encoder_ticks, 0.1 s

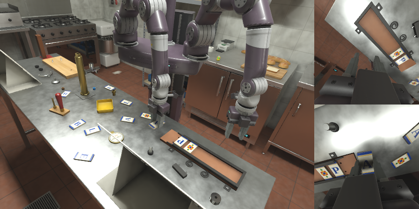R joints -52 42 43 81 -1 15 78, 286 98 73, -1 -2 -100, -42 -91 2, 36. L joints 45 24 50 88 -1 18 -30, 302 436 142, -1 0 -100, 25 -97 0, 43. Torso joints 913. Base. Camera 943 322 639, -79 -27 -55, -37 93 6
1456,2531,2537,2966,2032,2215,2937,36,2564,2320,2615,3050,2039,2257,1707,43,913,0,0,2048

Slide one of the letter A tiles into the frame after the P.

1403,2578,2503,2911,2053,2257,2931,30,2563,2319,2615,3050,2040,2257,1707,43,913,0,0,2048
